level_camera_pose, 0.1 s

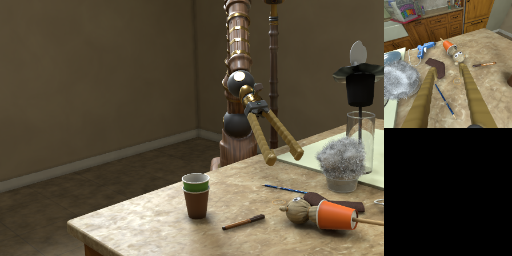R 268 529 1581, 35 59 -72, -90 0 -44, 80. Camera 669, -1 26 97, 100 4 0
R567632645535559428410500456080

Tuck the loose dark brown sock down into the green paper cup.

R575640648537559429411500454080
